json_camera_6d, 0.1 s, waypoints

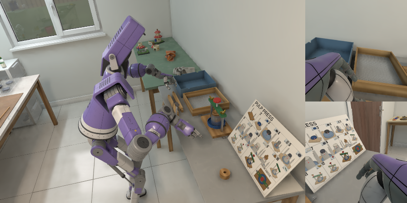R 248 177 1267, 65 42 64, 49 42 -77, 45, tips 15 6 124, 15 87 125, 6 44 74, -10 40 66. L 154 -113 1741, 40 91 -8, -87 35 -35, 27, tips 15 -18 124, 15 -76 126, 6 -43 74, -10 -40 66. Base. Camera 998, -12 -84 -54
{"right": {"position": [0.248, 0.177, 1.267], "rotation": [0.588, -0.806, -0.070, 0.487, 0.422, -0.765], "gripper": 0.045, "thumb": [0.015, 0.006, 0.124], "index": [0.015, 0.087, 0.125], "middle": [0.006, 0.044, 0.074], "ring": [-0.010, 0.040, 0.066]}, "left": {"position": [0.154, -0.113, 1.741], "rotation": [0.296, -0.211, -0.932, -0.866, 0.353, -0.355], "gripper": 0.027, "thumb": [0.015, -0.018, 0.124], "index": [0.015, -0.076, 0.126], "middle": [0.006, -0.043, 0.074], "ring": [-0.010, -0.040, 0.066]}, "base": [0.000, 0.000, 0.000]}

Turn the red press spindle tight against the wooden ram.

{"done": true}
